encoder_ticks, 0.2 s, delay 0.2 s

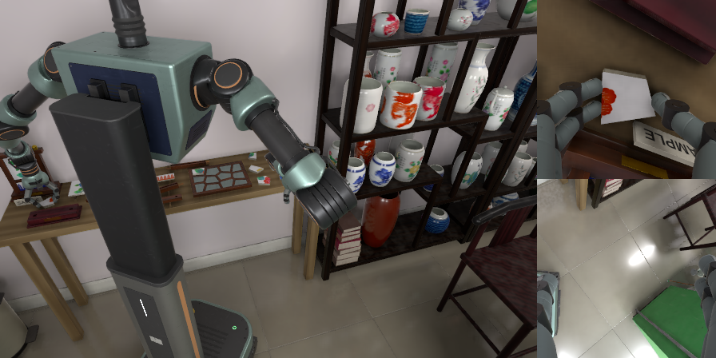R joints -52 52 140 0 -71 127, 274 -381 208, 40 -28 -87, 9 -94 34, 126, tips 0 -75 146, 12 74 147, -12 74 147. L joints -30 55 46 90 -45 -84, 110 696 17, 0 0 -100, -87 49 0, 44, tips 0 32 146, 12 -29 147, -12 -30 147. Torso joints 902. Base. Camera -600 -559 946, 75 27 -60, 34 -94 0
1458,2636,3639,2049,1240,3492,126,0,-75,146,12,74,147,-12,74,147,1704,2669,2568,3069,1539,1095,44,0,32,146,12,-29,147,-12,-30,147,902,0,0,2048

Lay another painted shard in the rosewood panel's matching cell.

1457,2637,3639,2049,1241,3493,126,0,-75,146,12,74,147,-12,74,147,1677,2684,2595,3082,1544,1113,28,0,20,143,12,-22,145,-12,-22,144,902,0,0,2048
